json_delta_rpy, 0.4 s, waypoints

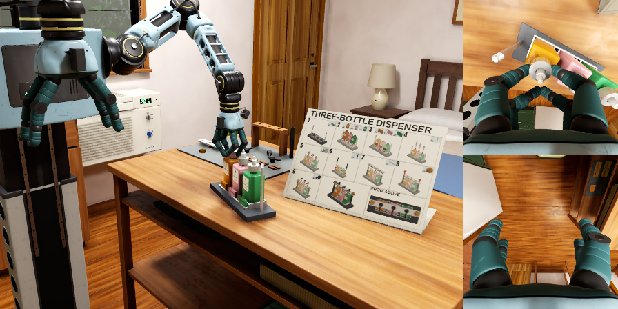R 555 -125 383, 0 0 -100, 0 100 0, 112, tips 19 -66 131, 19 66 131, -19 66 131, -19 -66 131. L 253 474 144, 0 0 -100, 99 12 0, 24, tips 19 20 130, 19 -20 131, -19 -5 125, -19 5 125. Base. Camera 1196 -376 548, -70 64 -31, 67 74 1

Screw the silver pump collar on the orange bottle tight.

{"right": {"position": {"x": 0.3, "y": 0.0, "z": -0.1}}, "left": {"position": {"x": -2.3, "y": 0.1, "z": 0.1}, "rotation": {"roll": 0.1, "pitch": -0.2, "yaw": -9.7}, "grip": 0.08, "thumb": {"thumb_x": -0.1, "thumb_y": -27.2, "thumb_z": -13.9}, "index": {"index_x": 0.0, "index_y": 41.6, "index_z": -27.7}, "middle": {"middle_x": 0.0, "middle_y": 23.0, "middle_z": -16.0}, "ring": {"ring_x": 0.0, "ring_y": -22.6, "ring_z": -15.7}}, "base": {"forward": -0.1, "left": 0.0, "turn_left": 0.0}}
